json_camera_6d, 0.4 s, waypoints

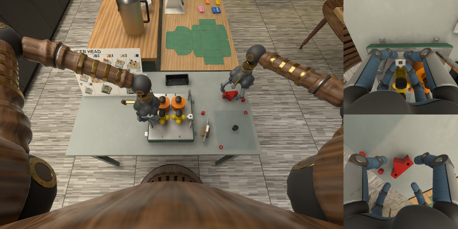R 388 -156 964, 0 44 90, -10 -89 43, 104, tips 0 -62 179, 61 0 179, 0 62 179, -62 0 179. L -121 5 868, 0 44 90, -70 -64 31, 30, tips 0 24 178, 25 0 178, 0 -25 178, -24 0 179. Base. Head 0 64. Camera 889, 0 -44 -90
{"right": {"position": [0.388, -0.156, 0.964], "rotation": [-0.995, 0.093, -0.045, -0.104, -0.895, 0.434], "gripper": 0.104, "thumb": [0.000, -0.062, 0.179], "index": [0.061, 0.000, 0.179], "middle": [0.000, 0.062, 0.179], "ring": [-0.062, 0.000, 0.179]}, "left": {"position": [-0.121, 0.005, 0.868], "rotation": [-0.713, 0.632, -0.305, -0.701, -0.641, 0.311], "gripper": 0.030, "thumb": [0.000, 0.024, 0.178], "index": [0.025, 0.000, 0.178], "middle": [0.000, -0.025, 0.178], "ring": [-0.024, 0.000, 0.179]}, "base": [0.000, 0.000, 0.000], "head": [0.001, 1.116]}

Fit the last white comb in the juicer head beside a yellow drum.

{"right": {"position": [0.388, -0.156, 0.963], "rotation": [-0.995, 0.094, -0.045, -0.104, -0.895, 0.434], "gripper": 0.104, "thumb": [0.000, -0.061, 0.179], "index": [0.062, 0.000, 0.179], "middle": [0.000, 0.062, 0.179], "ring": [-0.062, 0.000, 0.179]}, "left": {"position": [-0.123, 0.009, 0.878], "rotation": [-0.712, 0.631, -0.307, -0.702, -0.642, 0.309], "gripper": 0.015, "thumb": [0.000, 0.017, 0.175], "index": [0.013, 0.000, 0.173], "middle": [0.001, -0.014, 0.173], "ring": [-0.012, 0.002, 0.173]}, "base": [0.000, 0.000, 0.000], "head": [0.001, 1.116]}
